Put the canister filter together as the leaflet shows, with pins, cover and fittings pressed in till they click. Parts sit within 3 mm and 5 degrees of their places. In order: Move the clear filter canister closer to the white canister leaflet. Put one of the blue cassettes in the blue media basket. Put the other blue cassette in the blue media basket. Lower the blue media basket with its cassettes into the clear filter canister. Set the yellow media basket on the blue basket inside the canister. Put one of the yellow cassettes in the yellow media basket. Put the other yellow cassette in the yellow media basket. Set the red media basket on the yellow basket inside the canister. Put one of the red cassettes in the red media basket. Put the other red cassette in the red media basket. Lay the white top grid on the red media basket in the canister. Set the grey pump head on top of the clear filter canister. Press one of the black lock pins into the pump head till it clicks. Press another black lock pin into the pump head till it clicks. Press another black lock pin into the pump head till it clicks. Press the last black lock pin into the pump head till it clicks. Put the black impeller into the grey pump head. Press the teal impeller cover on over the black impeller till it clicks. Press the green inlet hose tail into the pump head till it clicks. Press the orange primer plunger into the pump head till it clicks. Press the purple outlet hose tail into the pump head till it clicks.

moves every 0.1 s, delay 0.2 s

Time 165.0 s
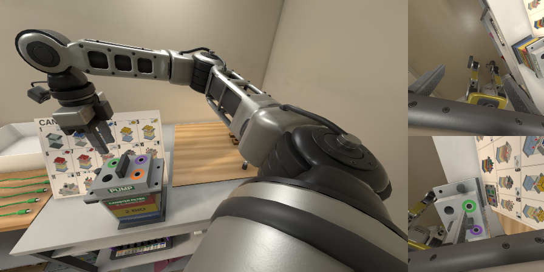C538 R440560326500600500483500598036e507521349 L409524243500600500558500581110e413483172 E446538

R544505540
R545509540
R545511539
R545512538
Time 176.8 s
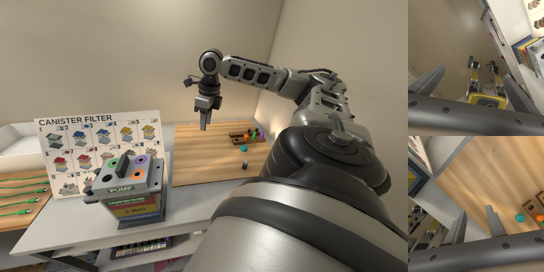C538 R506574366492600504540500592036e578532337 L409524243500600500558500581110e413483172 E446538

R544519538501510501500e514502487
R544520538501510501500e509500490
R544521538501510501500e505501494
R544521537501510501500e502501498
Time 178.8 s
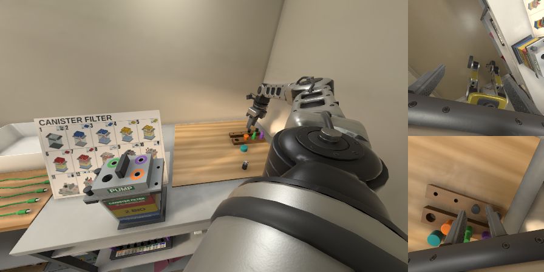C538 R566610418490599512577500564036e571535342 L409524243500600500558500581110e413483172 E446538

R499515500
R500510500500500500473
hold
R500501500
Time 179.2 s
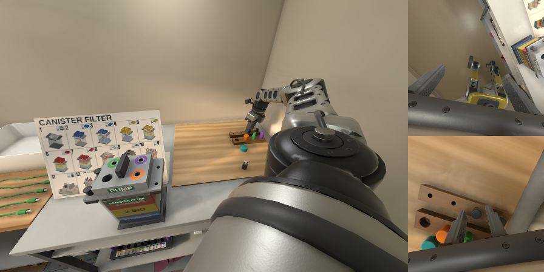C538 R566616417490599512577500564036e568536343 L409524243500600500558500581110e413483172 E446538

hold
R500499500
R500494500
R500486500
R497474498500499501500
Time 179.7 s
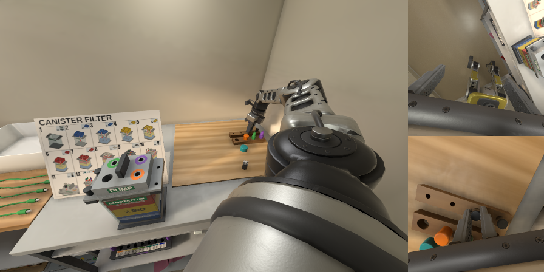C538 R566617417490599512577500564017e569536343 L409524243500600500558500581110e413483172 E446538

R493464494499497501500
R483461485499494500500
R472462476500491500500e526500478
R465466469500489500500e524502478
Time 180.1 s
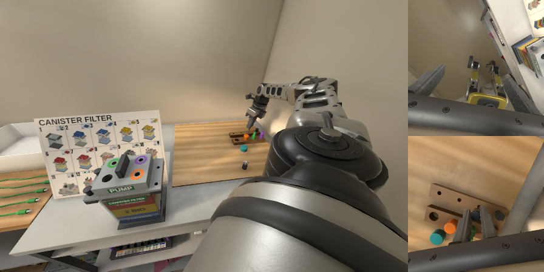C538 R564604415489599511575501566017e577534338 L409524243500600500558500581110e413483172 E446538

R461472464500488500500e519501482
R459478462499487500500e513501486
R458482460499487500500e509502490
R456484460499487501500e505500495
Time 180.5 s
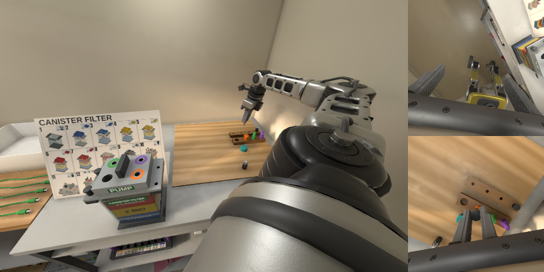C538 R548590401488599511563499578017e586534330 L409524243500600500558500581110e413483172 E446538

R456486459499486501500e502499498
R457488458498486500500e499501501
R457489458498487500500
R456490457499487500500
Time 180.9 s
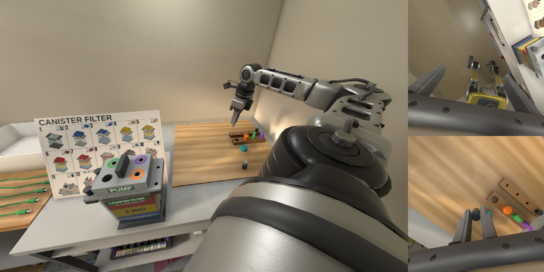C538 R530582384486599508546499589017e587534328 L409524243500600500558500581110e413483172 E446538

R456490457499486500500
R457490458499486501500
R457492458499487501500
R458492457499487500500
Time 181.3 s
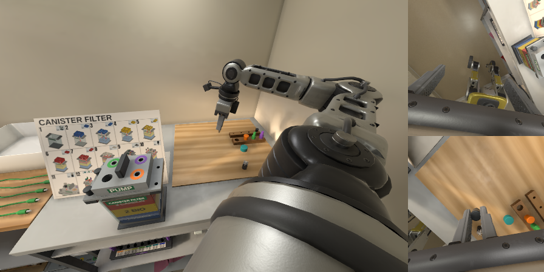C538 R511577365485599505527499596017e583533333 L409524243500600500558500581110e413483172 E446538

R458492458499487500500
R457493458499487500500
R457493458499487500500
R458493458499487500500e454490522
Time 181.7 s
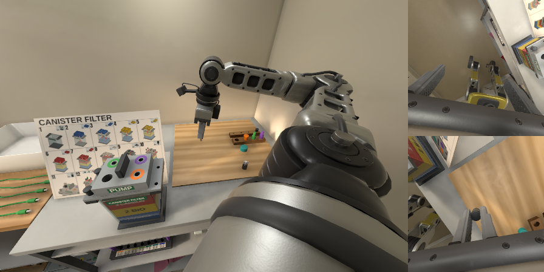C538 R492574347485599502508500600017e569531343 L409524243500600500558500581110e413483172 E446538

R459494459499488501500e451486518
R463497463500490501500e452490514
R469499469500493500500e457494510
R478501478499496500500
